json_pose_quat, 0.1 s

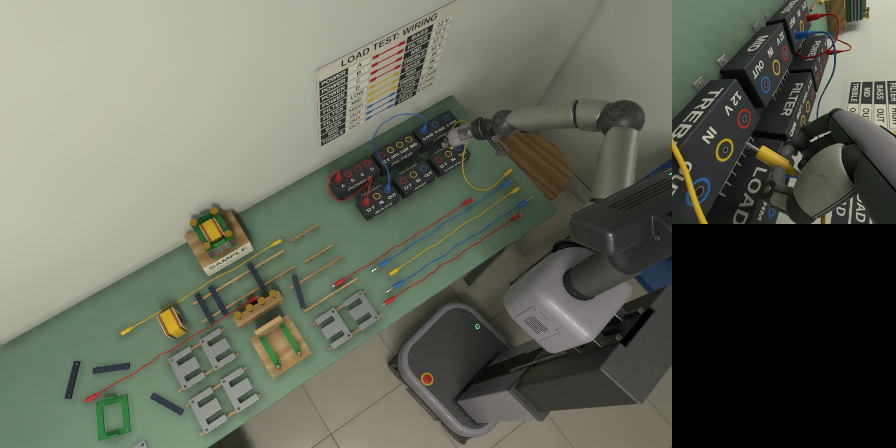R 543 -289 92, 42 -24 -87, 43 90 -4, 1, tips 14 29 90, 15 47 91, 5 37 53, -8 36 48. Base. Camera 193 534 1329, 28 -28 -92, -68 -73 1
{"arm": {"position": [0.543, -0.289, 0.092], "rotation": [0.241, 0.209, 0.945, -0.075], "gripper": 0.001, "thumb": [0.014, 0.029, 0.090], "index": [0.015, 0.047, 0.091], "middle": [0.005, 0.037, 0.053], "ring": [-0.008, 0.036, 0.048]}, "base": [0.000, 0.000, 0.000]}

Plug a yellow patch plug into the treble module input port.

{"arm": {"position": [0.541, -0.289, 0.099], "rotation": [0.339, 0.232, 0.905, -0.109], "gripper": 0.000, "thumb": [0.016, 0.037, 0.086], "index": [0.017, 0.039, 0.087], "ring": [-0.008, 0.035, 0.048]}}
